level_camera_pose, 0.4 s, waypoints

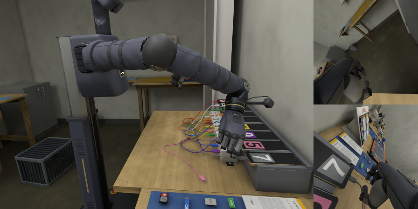R 216 337 558, -19 98 4, -24 0 -97, 7, tips 17 31 106, 18 63 108, 6 43 72, -10 40 66, -22 39 60. L 131 284 1358, -19 98 -5, 26 0 -97, 6, tips 18 -32 106, 18 -62 108, 6 -44 74, -10 -40 66, -22 -39 60. Base. Camera 432, -1 28 96, 100 5 0
R554584390481598504476500403007t500500500i500500500m500500500r500500500l500500500 L533571590481598495526500403006t500500500i500500500m500500500r500500500l500500500 B500500500

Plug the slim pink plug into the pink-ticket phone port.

R543586395485598511441500420006t500499500m500500502 L532571590481598495526500403006t500501500i500499500 B500500501
